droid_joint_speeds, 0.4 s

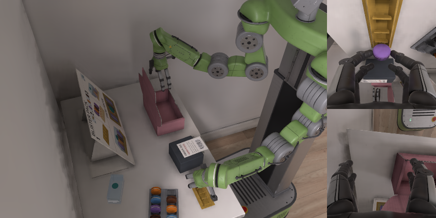R joints 40 -21 91 49 106 164 -24, 386 -449 99, 0 0 -100, 0 100 0, 126, tips 18 -74 147, 18 74 147, -18 74 147, -18 -74 147. L joints 6 -11 68 53 151 151 -63, 492 116 51, -6 -52 -85, 99 -12 0, 37, tips 18 27 147, 18 -27 147, -18 -25 146, -18 25 146. Torso joints 616. Base. Camera 930 678 1192, -31 -62 -72, -89 45 0

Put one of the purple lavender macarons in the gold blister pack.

[0.00, 0.00, 0.00, 0.00, 0.00, 0.00, 0.00, 0.00, 0.000, 0.000, 0.000, 0.000, 0.000, 0.000, 0.000, 0.000, 0.000, 0.000, 0.000, 0.000, 0.00, 0.01, -0.07, 0.02, 0.05, -0.07, 0.04, 0.72, 0.000, 0.006, 0.001, 0.000, -0.008, 0.002, 0.000, -0.004, 0.000, 0.000, 0.000, 0.000, 0.000, 0.000, 0.000, 0.000]
